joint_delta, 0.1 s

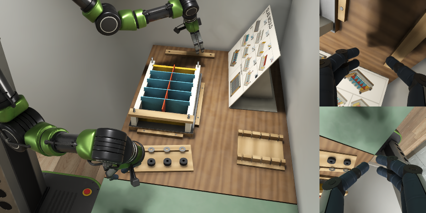R joints 22 16 100 42 -108 147, 494 -297 1001, -33 26 -91, -79 -60 12, 12, tips 0 -15 145, 12 14 146, -12 14 147. L joints 26 32 67 -26 -81 -93, 651 519 946, 32 -11 -94, -28 94 -20, 46, tips 0 32 145, 12 -32 146, -12 -31 146. Torso joints 711. Base. Camera 730 -963 1833, -13 75 -64, 99 17 0

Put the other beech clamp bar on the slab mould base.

R500500500500500500499t500500500i500500500m500500500 L532505444438554339501t500500500i500500500m500501500 B500500500
